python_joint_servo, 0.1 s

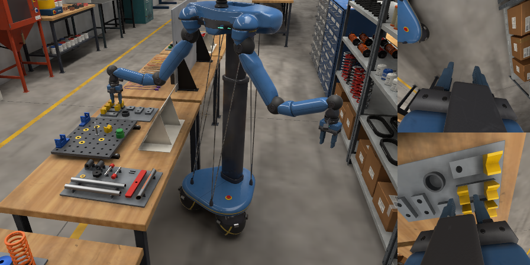R joints 49 30 76 0 -106 -84, 426 -618 92, 0 0 -100, 57 -82 0, 45. L joints 95 32 83 0 -114 85, 37 745 148, 0 1 -100, 0 100 1, 47. Torso joints 694. Base. Camera 1526 1353 1028, -61 -63 -48, -72 70 -2
right.servo_j([0.863, 0.529, 1.320, 0.003, -1.847, -1.470])
right.gripper.move(0.045)
left.servo_j([1.651, 0.562, 1.444, -0.002, -1.992, 1.487])
left.gripper.move(0.047)
torso.move(0.694)
base.move(0.000, 0.000, 0.000)

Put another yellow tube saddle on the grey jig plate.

right.servo_j([0.863, 0.523, 1.286, 0.003, -1.807, -1.470])
